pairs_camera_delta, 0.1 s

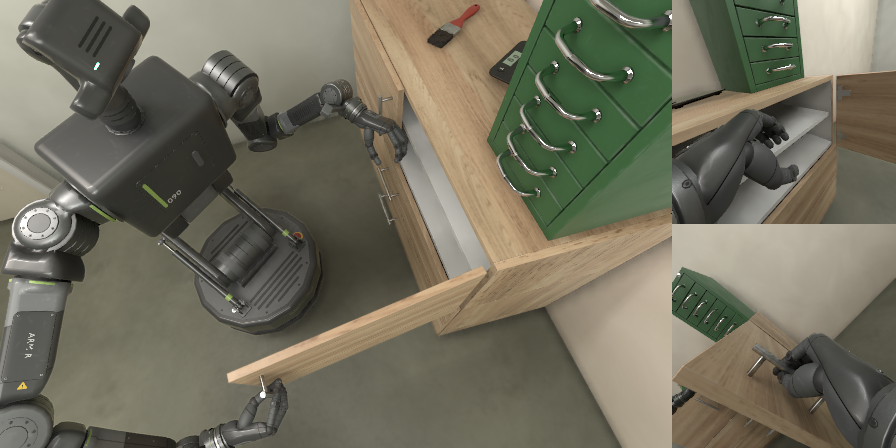R -131 349 726, 38 -82 43, 92 28 -27, 0, tips 15 49 121, 24 52 126, 4 48 124, -12 51 120, -29 57 110. L 139 -175 901, 30 88 37, -82 4 57, 42, tips 15 -19 124, 21 -75 125, 4 -77 125, -12 -77 122, -28 -80 110. Camera 830, -12 -45 -88

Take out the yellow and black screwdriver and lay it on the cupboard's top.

R: position x=-5 y=+6 z=-1 rotation rx=-0.4 ry=+0.2 rz=+1.1 thumb thumb_x=+3 thumb_y=+18 thumb_z=-10 index index_x=-5 index_y=-19 index_z=-8 middle middle_x=+0 middle_y=-5 middle_z=-4 ring ring_x=+0 ring_y=+0 ring_z=+0 little little_x=+1 little_y=-5 little_z=-1 | L: position x=+41 y=+20 z=+24 rotation rx=-8.8 ry=-2.3 rz=-11.7 grip=+1 thumb thumb_x=+0 thumb_y=+2 thumb_z=+0 index index_x=+0 index_y=-1 index_z=+0 middle middle_x=+0 middle_y=+2 middle_z=+0 ring ring_x=+0 ring_y=+0 ring_z=+0 little little_x=+0 little_y=+2 little_z=+0
